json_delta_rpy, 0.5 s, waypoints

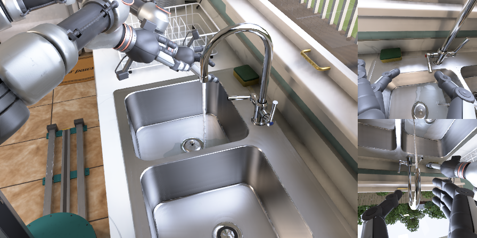R 627 -139 1228, 74 24 -63, -31 95 0, 65, tips 0 -42 145, 23 40 146, 0 40 147, -23 40 146. L 780 20 1059, 82 -16 -55, -19 -98 0, 74, tips 0 46 145, 23 -102 129, 0 -45 147, -23 -102 129. Camera 488 -834 1660, 14 73 -67, 97 -24 -6

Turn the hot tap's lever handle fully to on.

{"right": {"position": {"x": -0.6, "y": -0.8, "z": 0.7}, "rotation": {"roll": 0.0, "pitch": 0.0, "yaw": -0.1}, "grip": 0.52, "thumb": {"thumb_x": 0.0, "thumb_y": -0.4, "thumb_z": 0.0}, "index": {"index_x": 0.0, "index_y": 0.4, "index_z": 0.0}, "middle": {"middle_x": 0.0, "middle_y": 0.4, "middle_z": 0.0}, "ring": {"ring_x": 0.0, "ring_y": 0.4, "ring_z": 0.0}}, "left": {"position": {"x": -23.8, "y": 28.6, "z": 20.0}, "rotation": {"roll": 0.1, "pitch": 0.3, "yaw": 0.0}, "thumb": {"thumb_x": 0.0, "thumb_y": 0.8, "thumb_z": -0.1}, "index": {"index_x": 0.0, "index_y": 0.0, "index_z": -0.1}, "middle": {"middle_x": 0.0, "middle_y": -0.5, "middle_z": 0.0}, "ring": {"ring_x": 0.0, "ring_y": -0.7, "ring_z": -0.7}}}
